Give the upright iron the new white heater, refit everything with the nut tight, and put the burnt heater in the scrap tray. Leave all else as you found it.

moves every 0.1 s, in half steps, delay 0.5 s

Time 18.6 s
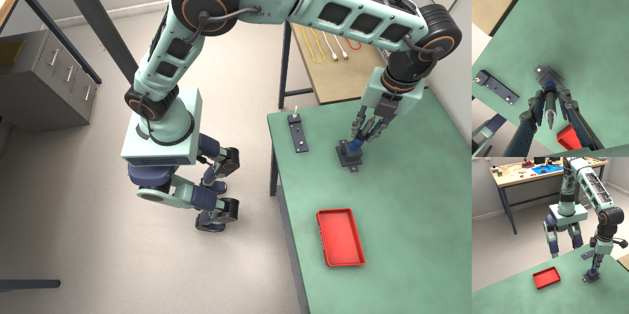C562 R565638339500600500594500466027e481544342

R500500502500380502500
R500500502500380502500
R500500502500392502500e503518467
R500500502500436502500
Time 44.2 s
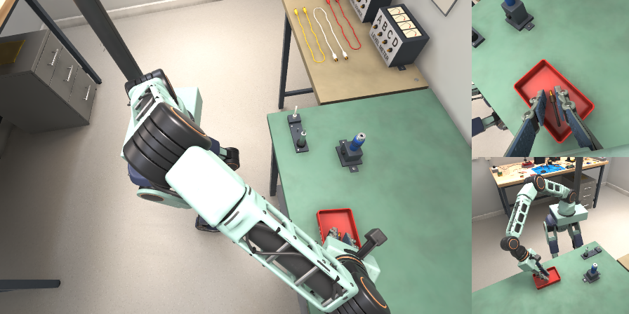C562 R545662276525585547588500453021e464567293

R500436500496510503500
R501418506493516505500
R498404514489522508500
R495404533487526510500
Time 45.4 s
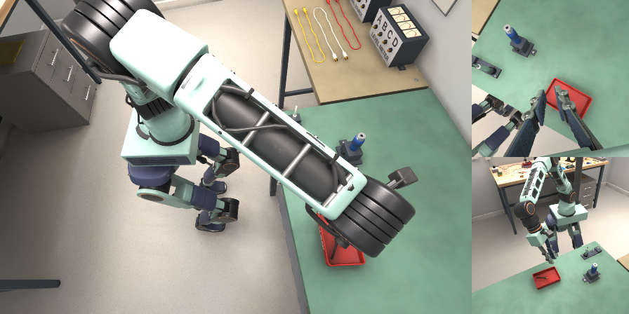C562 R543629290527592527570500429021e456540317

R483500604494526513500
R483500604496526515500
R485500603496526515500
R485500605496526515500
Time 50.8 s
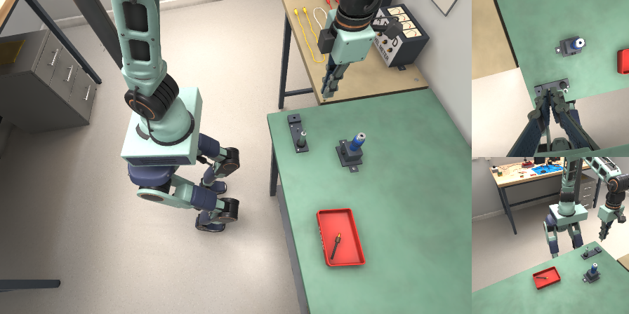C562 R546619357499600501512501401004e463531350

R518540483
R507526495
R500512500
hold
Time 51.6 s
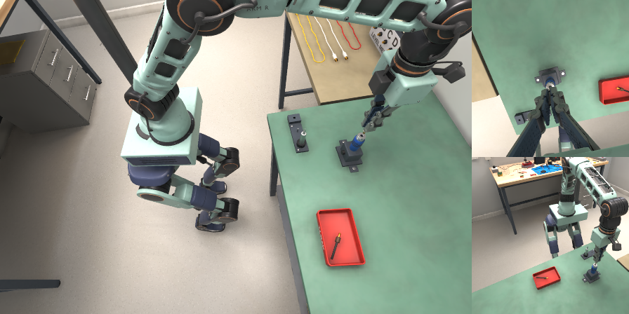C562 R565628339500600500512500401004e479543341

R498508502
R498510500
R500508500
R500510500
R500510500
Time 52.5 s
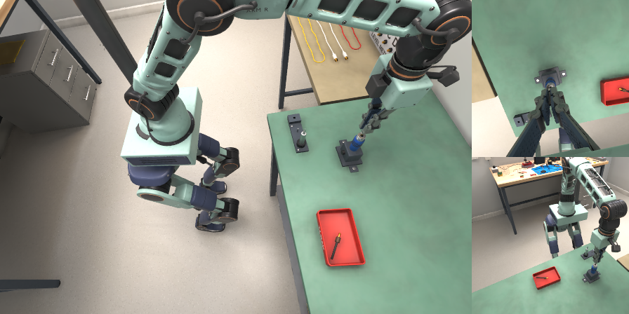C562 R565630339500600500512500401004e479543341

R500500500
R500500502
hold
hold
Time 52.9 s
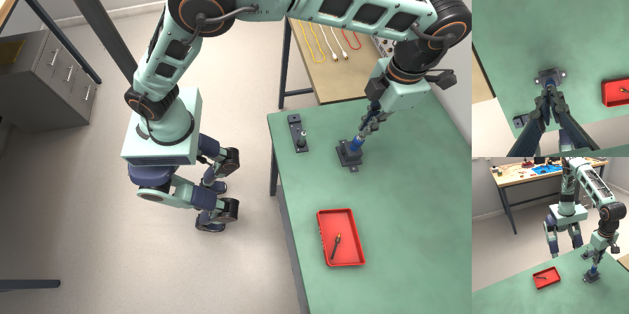C562 R565633339500600500511500401004e480543340

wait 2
R498508502
R498516502
R498522502
R498530502
R500534502
R500538502
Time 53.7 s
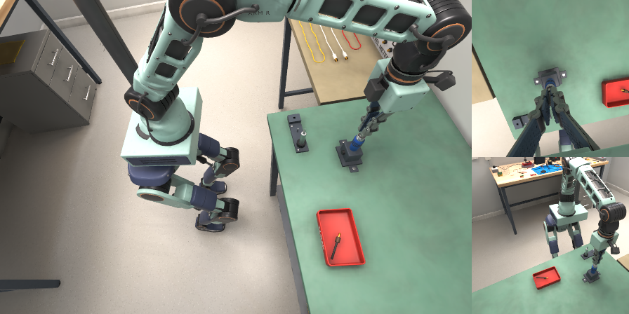C562 R565633339500600500512500401004e480543340

hold
hold
hold
R499522504
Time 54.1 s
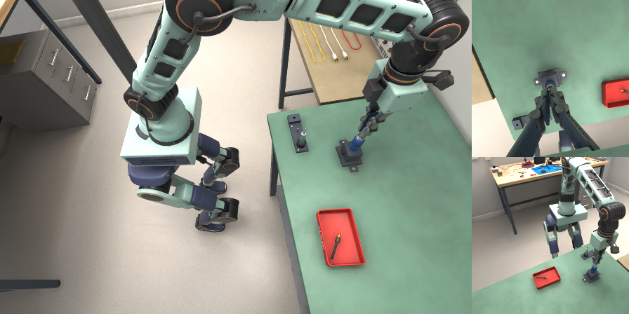C562 R565633339501600500512499401004e480543341

R499508504
R499502504
R499498504
R499496504
hold
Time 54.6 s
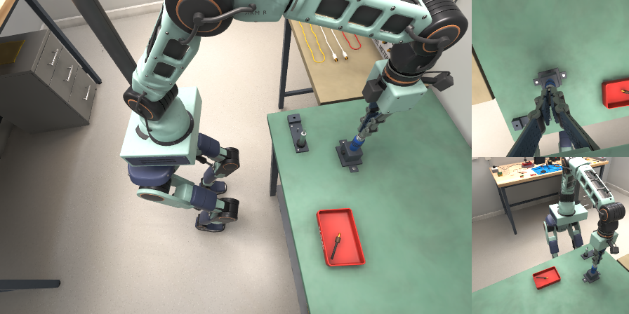C562 R565634339501600500511499401004e480543341

hold
R498500500500500500500
hold
hold
hold
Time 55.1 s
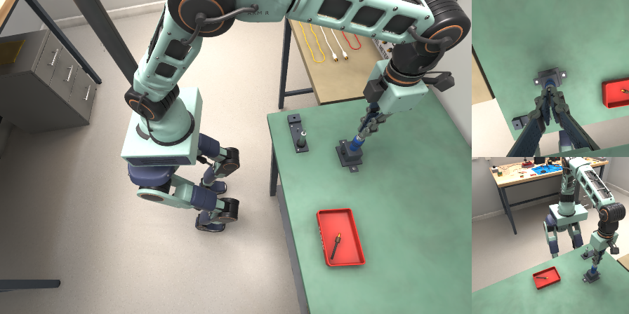C562 R565634339500600500511500401004e479543341

R500500500500500500500
hold
hold
hold
R500500500500500500516
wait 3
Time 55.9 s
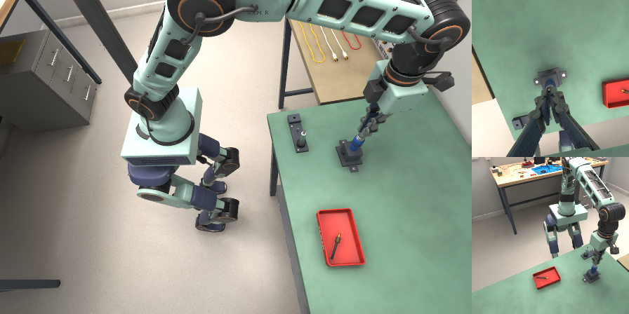C562 R565634339500600500511500401004e480543341

hold
hold
R500488502500500500504
R498474502
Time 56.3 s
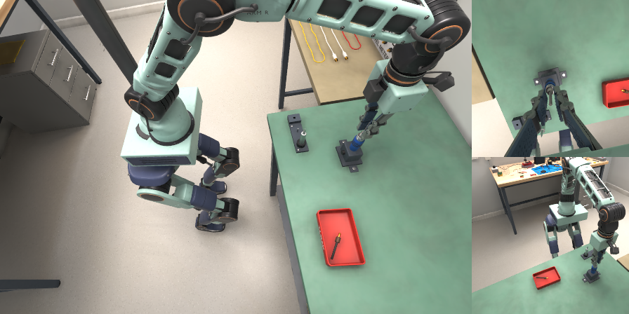C562 R565633339500600500511500401022e480543341

R498454502
R494438503
R475430508
R448438516
R423462525
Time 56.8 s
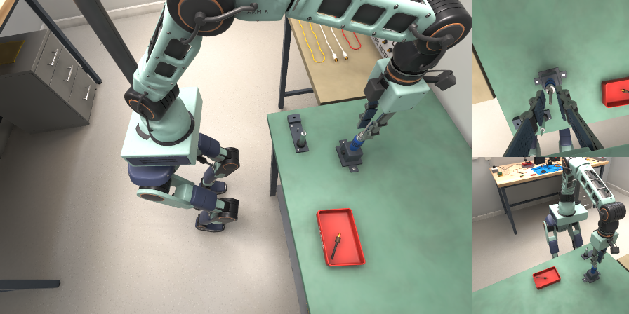C562 R565631339501600500511500401026e479542341

R407488530
R402510533
R405528530
R423554525
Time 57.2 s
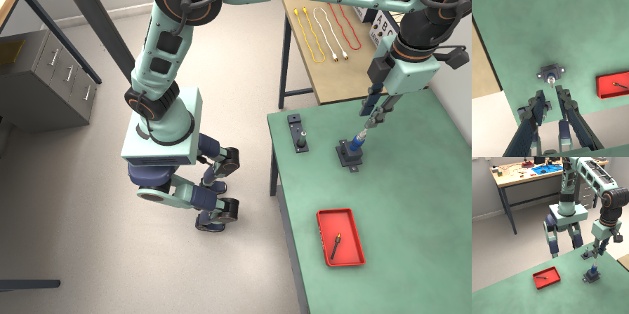C562 R559617341501600500512500401026e472537344

R442574519
R465578511
R483570507
R494550503
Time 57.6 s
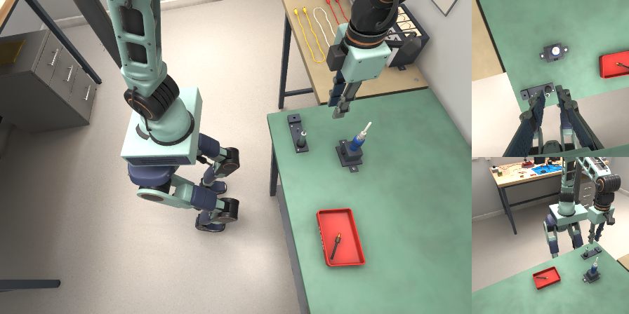C562 R539619347501600500511500401026e453528351

R500530500
R500514500
hold
hold
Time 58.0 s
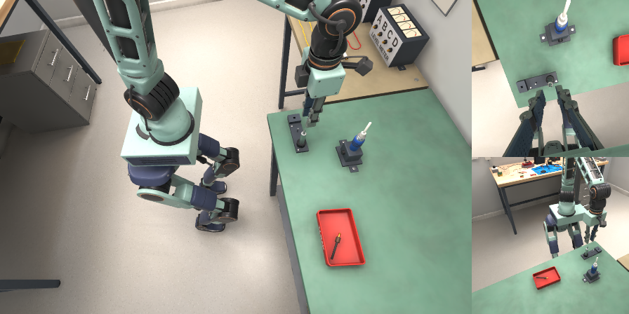C562 R530633350501600500511500401026e449526353

hold
hold
hold
R502498500
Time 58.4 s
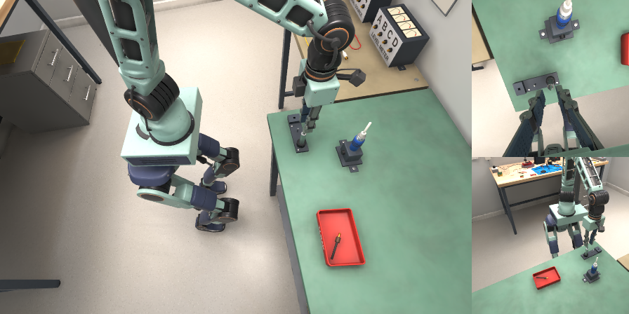C562 R530639350500600500511500401026e452527352

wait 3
R500508500
R500518500
R500530500
R500538500
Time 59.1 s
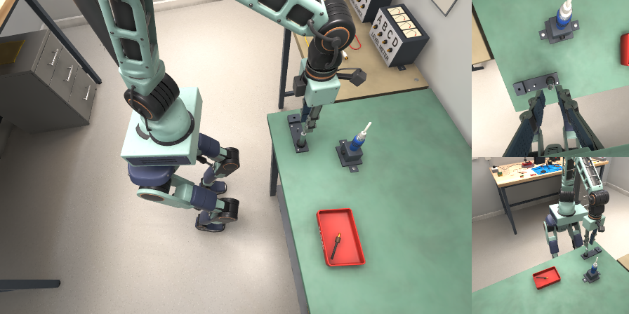C562 R530638350500600500511500401026e452527352

R500534500
R500522500
R498510500
R500504500
hold
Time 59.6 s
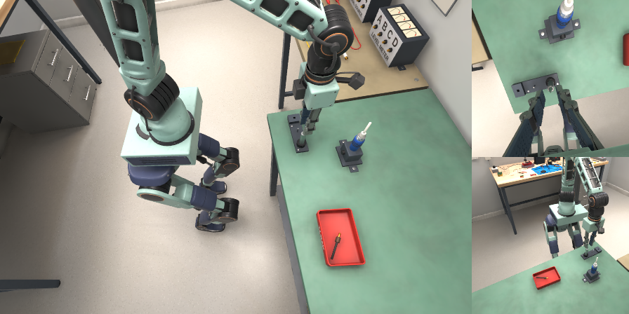C562 R530643350500600500511500401026e455528350

R500500500500500500474
hold
hold
hold
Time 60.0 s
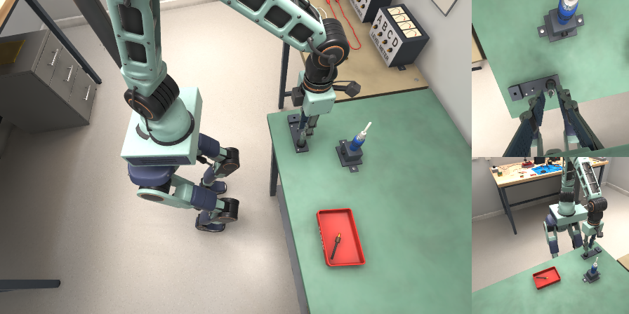C562 R530647350500600500511500401026e457529350

hold
hold
hold
hold
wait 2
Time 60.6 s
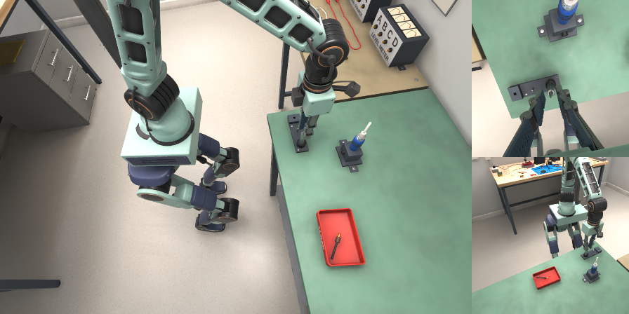C562 R530647350500600500511500401022e457529350

R500490500
R500478500
R500458500
R500440498
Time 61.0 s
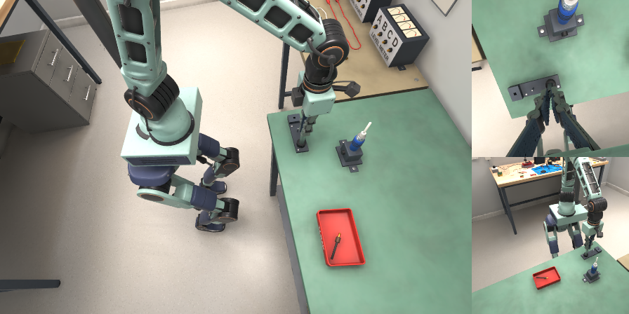C562 R530647350500600500511500401006e457529350

R500420498
R500408500
R500402500
R500400500
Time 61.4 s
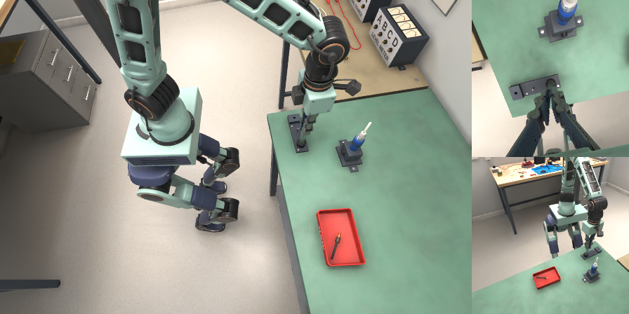C562 R530644350500600500511500401006e454528351

R506400497
R514402496
R527410492
R544420485
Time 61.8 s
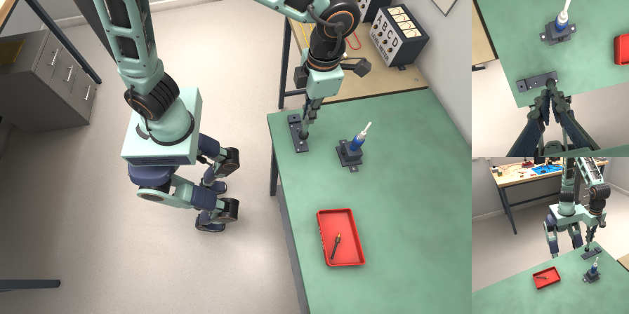C562 R530629350501600500511500401006e448526354

R566440478e565520462
R583462474
R595484470
R597502472
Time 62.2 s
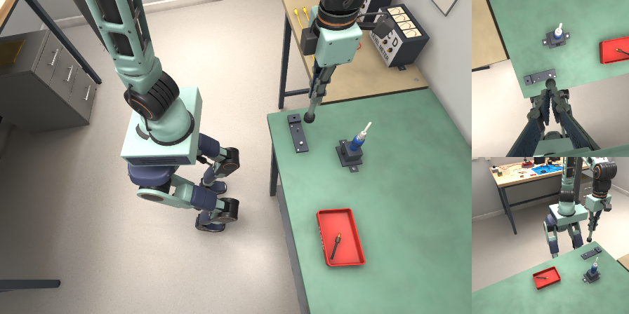C562 R532604350501600500512500401006e445525356

R591520472
R577536477
R546552485
R519560495
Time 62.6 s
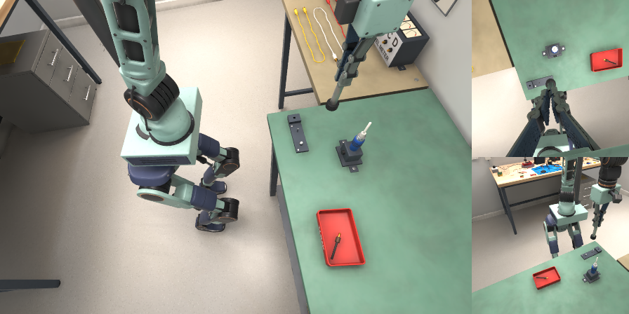C562 R547592345500600500512500401006e462531348

R502548500
R500530500
R500514500
hold
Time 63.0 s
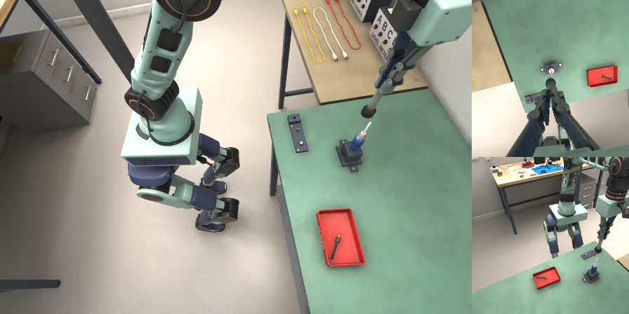C562 R564597340500600500512500401006e478541343

hold
R500500500
R500504500
R500508498
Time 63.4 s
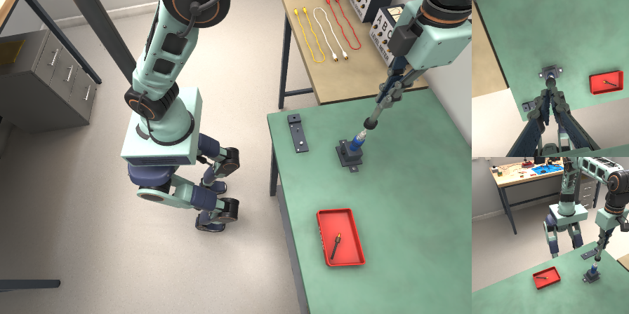C562 R565606340500600500512500401006e478541343

R500510498
R500512500
R498512500
R500512500
R500510500
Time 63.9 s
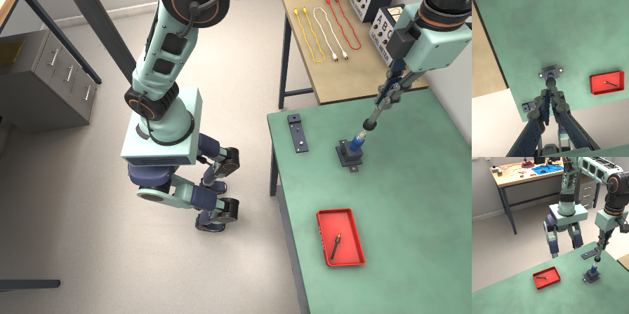C562 R565607340500600500512500401006e477541343

R500510500
R500510500
R500512500
R500512500
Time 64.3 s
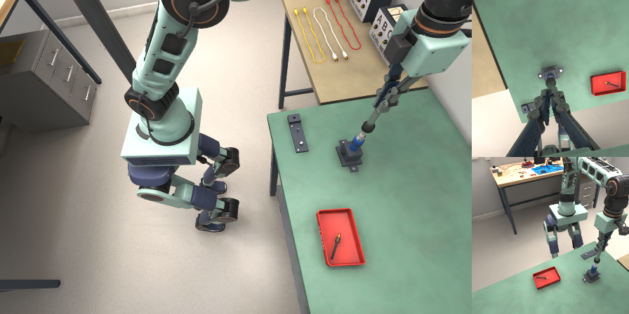C562 R565609339500600500512500401006e477541343

R500510500
R500510500
R498512500
R500512502
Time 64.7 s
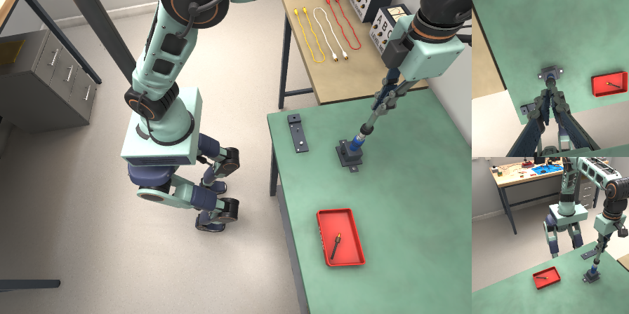C562 R565611339500600500512500401006e477541343

R500510502
R500510502
R500510502
R500512502
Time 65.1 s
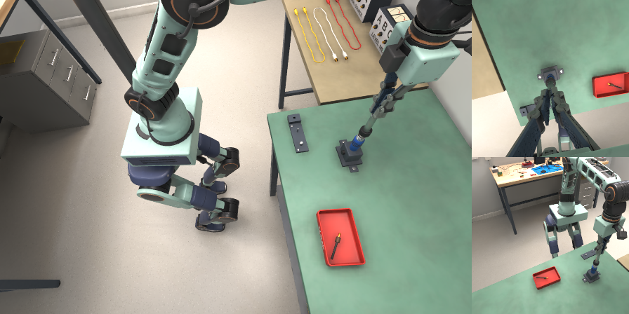C562 R565614339500600500512500401006e477541342

R500512502
R500512502
R500510502
R500508502
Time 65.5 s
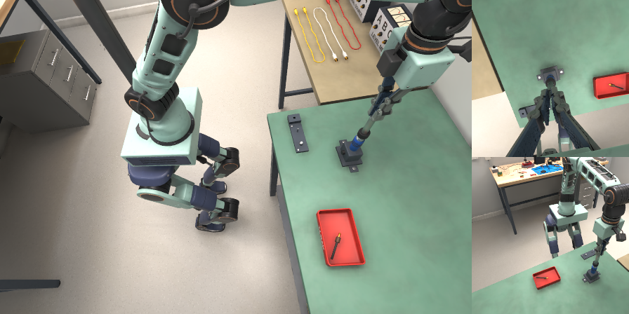C562 R565616339500600500511500401006e477541342

hold
hold
R500500502
hold
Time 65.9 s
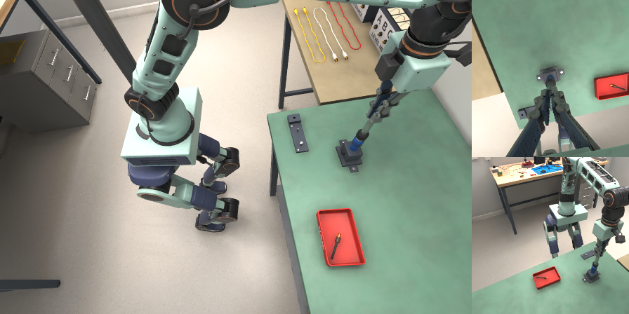C562 R565619339500600500511500401006e478541342

hold
hold
hold
hold
R500500502500500502532
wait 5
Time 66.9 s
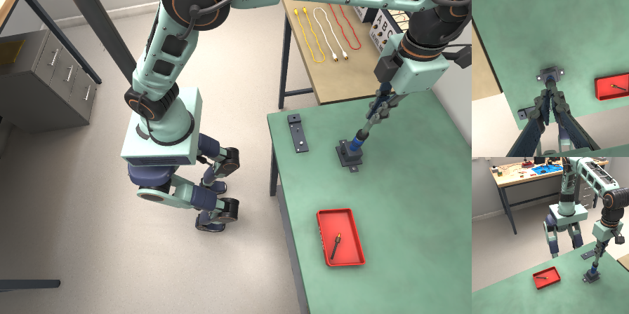C562 R565620339500600500511500401006e478541342

hold
hold
R500502500500456500500
R500506500500412500500
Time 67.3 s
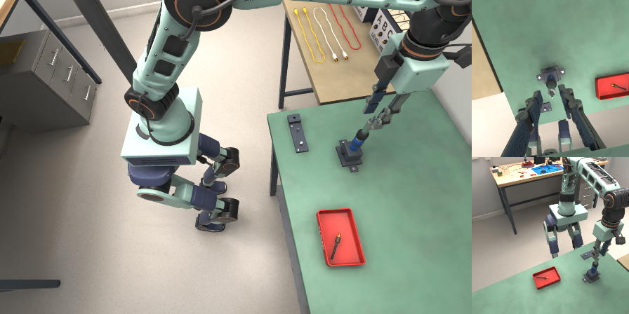C562 R565620340499600500512500401038e478542342

R500512500502396500500
R500518500502396500500
R498524500500396500500
R498526500500396500500
R500526500500396500500
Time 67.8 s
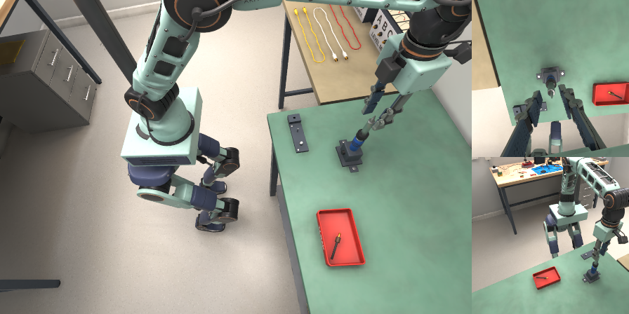C562 R565620340500600500542500409038e478542341

R500528500500394502500e506516469
R500530500500394502500e505518467
R500530500500396500500e504518469
R500528500502396500500
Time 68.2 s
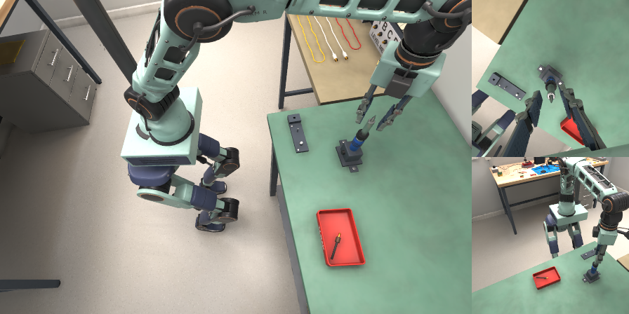C562 R565624339500600500590500457038e478543337

R500526500502396500500
R500524500500396500500
R500520500500396500500
R500512500500396500500
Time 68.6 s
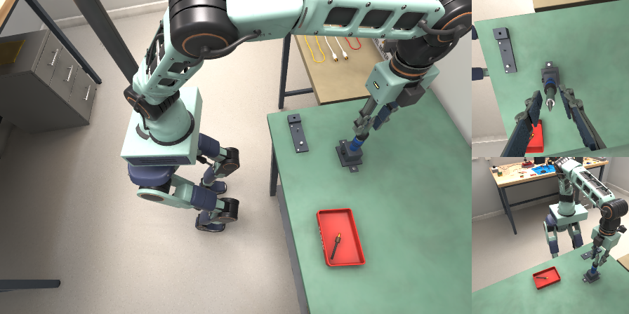C562 R565631339499600500590501543038e479547329

R500508500502402500477
R500504500500438500500
R500502500500478500500
hold
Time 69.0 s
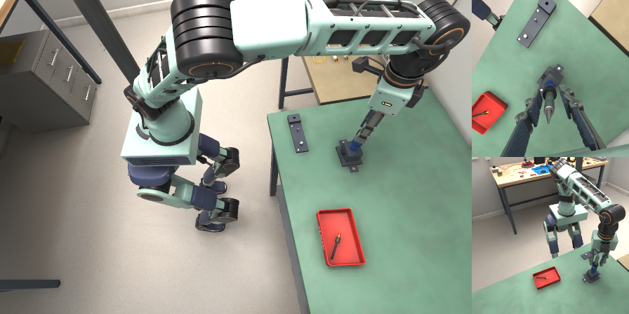C562 R565636339500600500534500594038e480551323

hold
hold
hold
hold
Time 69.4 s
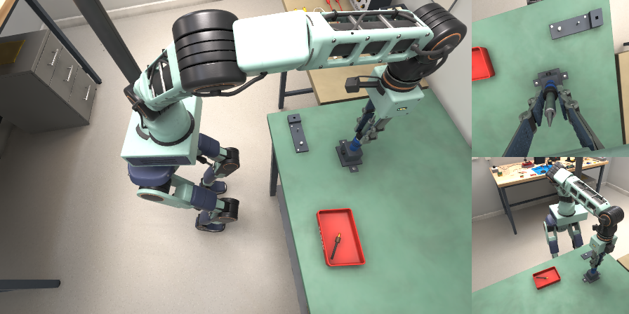C562 R565637339500600500487500599027e481554320

R501500504500550500500
R501500504500600500500
R501500504500620500500e500482524
R501500504500622500500
R501500504500622500500
R501500504500622498500
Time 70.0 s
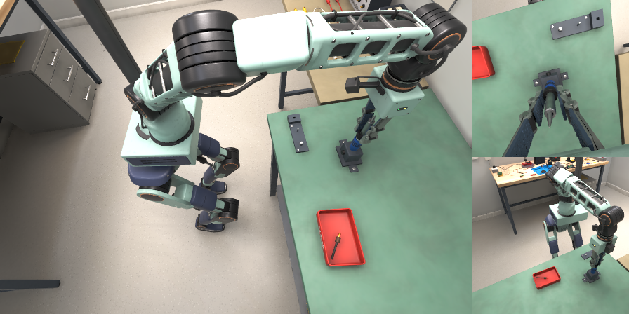C562 R565637339500600500487500599027e481554320

R501500504500620498500
R501500504500620500500
R501500504500622500500
R501500504498622500500
